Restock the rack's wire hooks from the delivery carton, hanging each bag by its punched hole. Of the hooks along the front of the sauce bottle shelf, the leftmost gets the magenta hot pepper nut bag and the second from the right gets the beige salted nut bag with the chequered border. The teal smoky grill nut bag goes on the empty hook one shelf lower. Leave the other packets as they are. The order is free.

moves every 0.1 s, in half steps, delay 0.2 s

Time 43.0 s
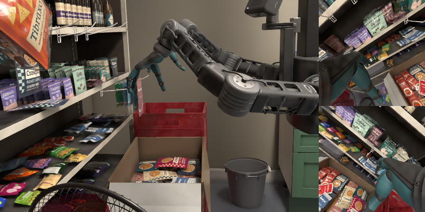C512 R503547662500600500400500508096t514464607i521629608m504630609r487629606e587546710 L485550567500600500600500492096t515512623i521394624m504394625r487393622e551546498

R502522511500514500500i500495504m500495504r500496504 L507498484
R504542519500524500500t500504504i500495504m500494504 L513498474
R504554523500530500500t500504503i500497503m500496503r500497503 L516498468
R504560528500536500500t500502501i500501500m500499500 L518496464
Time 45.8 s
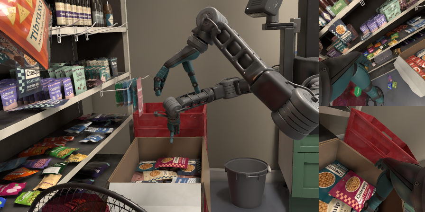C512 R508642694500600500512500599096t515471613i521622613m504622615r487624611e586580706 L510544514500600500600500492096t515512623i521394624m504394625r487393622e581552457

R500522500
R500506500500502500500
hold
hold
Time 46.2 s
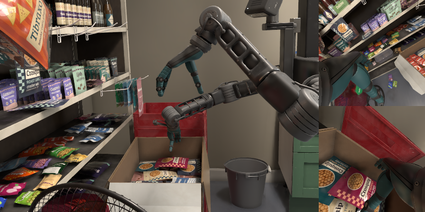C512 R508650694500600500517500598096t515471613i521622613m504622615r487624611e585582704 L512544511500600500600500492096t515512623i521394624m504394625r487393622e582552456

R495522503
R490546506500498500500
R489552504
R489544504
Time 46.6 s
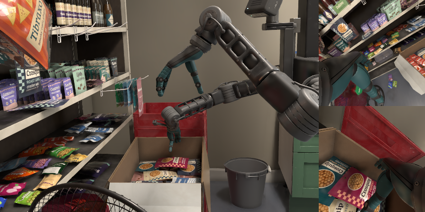C512 R507653695500600500518500598096t515471613i521622613m504622615r487624611e584584703 L512544511500600500600500492096t515512623i521394624m504394625r487393622e582552456

R491538505
R495530503
R497516502503498501500
hold
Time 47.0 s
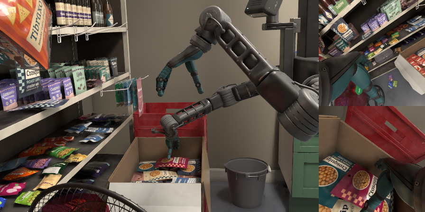C512 R505662696500600500517500599096t515471613i521622613m504622615r487624611e582587699 L512544511500600500600500492096t515512623i521394624m504394625r487393622e582552456

hold
hold
hold
hold
R500504500
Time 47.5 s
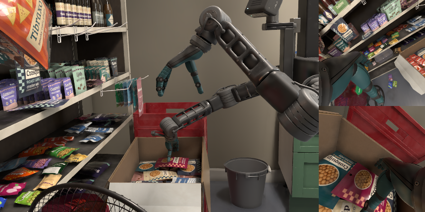C512 R505663696500600501516499599096t515471613i521622613m504622615r487624611e582587699 L512544511500600500600500492096t515512623i521394624m504394625r487393622e582552456

R500510500
R501512497
R501512497498502501500
R500512500
R501512502
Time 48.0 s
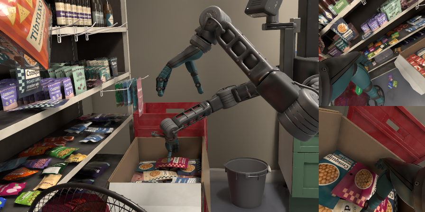C512 R505665696500600501516499599096t515471613i521622613m504622615r487624611e582588698 L512544511500600500600500492096t515512623i521394624m504394625r487393622e582552456

R501512502
R500512500
R499510498
R499510498
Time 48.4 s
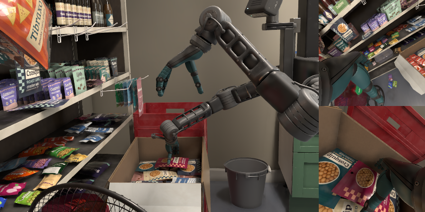C512 R505668696500600500517500598096t515471613i521622613m504622615r487624611e582589697 L512544511500600500600500492096t515512623i521394624m504394625r487393622e582552456

R500512500
R500512500
R500510500
R500510500
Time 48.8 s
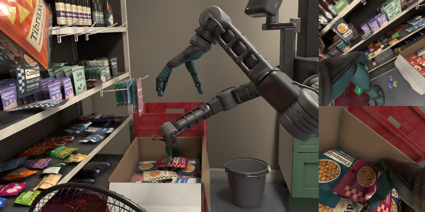C512 R505670696500600500517500599096t515471613i521622613m504622615r487624611e581590697 L512544511500600500600500492096t515512623i521394624m504394625r487393622e582552456

R500512500
R500512500
R500512500
R500512500
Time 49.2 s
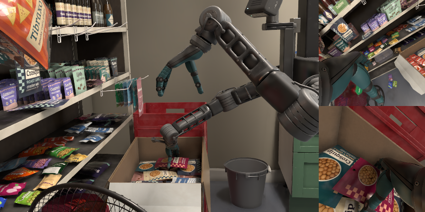C512 R505673696500600500517500599096t515471613i521622613m504622615r487624611e581591695 L512544511500600500600500492096t515512623i521394624m504394625r487393622e582552456

R500512500
R500512500
R500512500
R499512498t500498500i500501500r500499501
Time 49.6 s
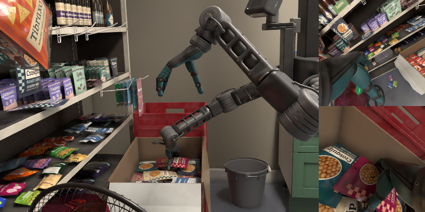C512 R505675696500600500517500598096t515471613i521622613m504622615r487624611e581592694 L512544511500600500600500492096t515512623i521394624m504394625r487393622e582552456

R500512500t500502501i500498501m500499500r500494504
R502514499t500504502i500496502m500498501
R502500499
hold
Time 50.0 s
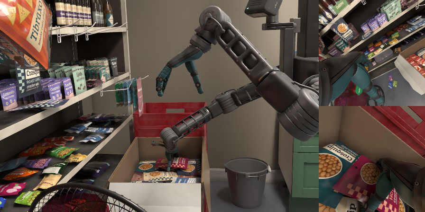C512 R505677696500600500517500599096t515470612i521623613m504622615r488621613e581593693 L512544511500600500600500492096t515512623i521394624m504394625r487393622e582552456

Rt500503502i500499501
Rt500503502i500498501m500499500
Rt500504502
Rt500505503i500497502m500498502r500499501
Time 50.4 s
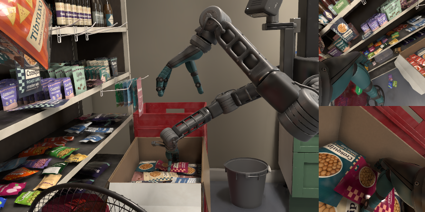C512 R505677695500600500517500599096t515474615i521619615m504621616r487618615e581592694 L512544511500600500600500492096t515512623i521394624m504394625r487393622e582552456

Rt500495497i500504498m500503499r500503498
Rt500492496r500506496
hold
Rt500498498
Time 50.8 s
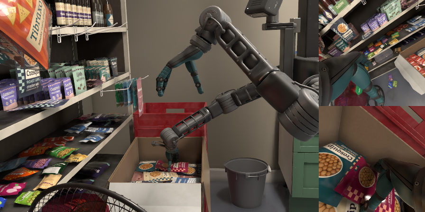C512 R505677695500600500517500599096t515475616i521619615m504621616r487619614e581592694 L512544511500600500600500492096t515512623i521394624m504394625r487393622e582552456

hold
Rt500501500
hold
hold
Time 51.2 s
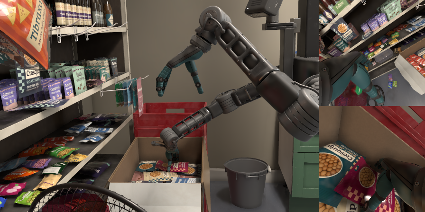C512 R505677695500600500517500599096t515471612i521622613m504623615r487623611e581592694 L512544511500600500600500492096t515512623i521394624m504394625r487393622e582552456

Rt500499500m500499501r500498501
R501500502499500503500t500505504i500489508m500488508r500488508
R502500503501500509500t500510506r500488508
R506502506503500512500t500510506i500489507m500489507r500490507
R505502504503500512500t500508504i500494503
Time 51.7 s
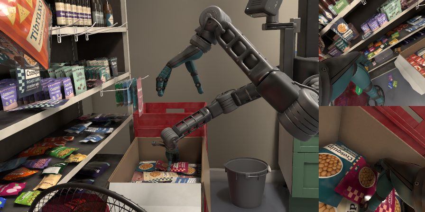C512 R505677696497600500517500599096t515475616i521615619m504614621r487615617e582592695 L512544511500600500600500492096t515512623i521394624m504394625r487393622e582552456

R503502505501500513500t500505503r500498501
R502502503502500515500t500502501r500494502
R503502505504500514500t500510502i500490503m500493501r500493502
R503502505503500512500t501527504i500479506m500486502r500491501
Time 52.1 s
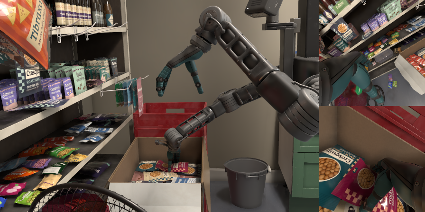C512 R505677697486599502517501599096t515483620i521609622m504609624r488609620e585592699 L512544511500600500600500492096t515512623i521394624m504394625r487393622e582552456

R503504505502500511500m500488502
R500508504t500517503m500490501r500492500
R501510502t500502501i500498500m500497500r500494500
R500510500t499503503i500494498m500491500r500489500
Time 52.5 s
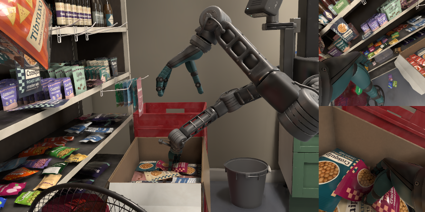C512 R505678698479598503517501599075t516503624i521590628m504596626r488600621e587592701 L512544511500600500600500492096t515512623i521394624m504394625r487393622e582552456

R500512500t499500502i500497498m500493500r500489500
R500512500t499499501i500499499m500495500
R502512499t499498499i500502499r500495500
R502512499t500498499i500502499
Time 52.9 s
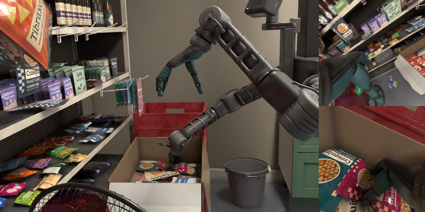C512 R505680698479598503517501599073t515500626i521586626m504589626r488588621e587593700 L512544511500600500600500492096t515512623i521394624m504394625r487393622e582552456

R499508498t500498499i500502499
R499504498i500501500r500497500
Rt499500500
Rt499500500
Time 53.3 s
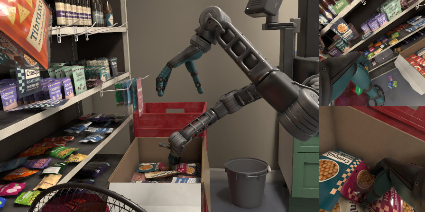C512 R505681698479598503517501599078t516496625i521589625m504590626r488587621e587594699 L512544511500600500600500492096t515512623i521394624m504394625r487393622e582552456

hold
hold
hold
hold
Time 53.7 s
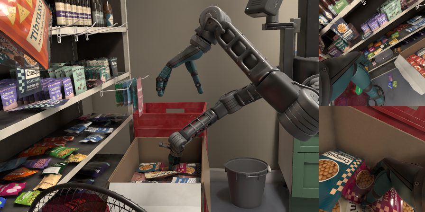C512 R505681698479598503517501599078t516496625i521589626m504589626r488586621e587594699 L512544511500600500600500492096t515512623i521394624m504394625r487393622e582552456

Rt499500500
hold
hold
hold
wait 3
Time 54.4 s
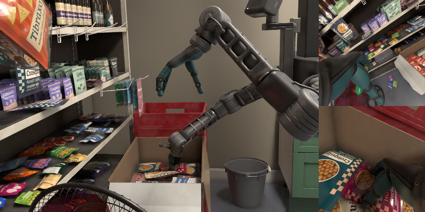C512 R505681698479598503517501599079t515495625i521589626m504589626r488586621e587594699 L512544511500600500600500492096t515512623i521394624m504394625r487393622e582552456

hold
hold
hold
R502502499
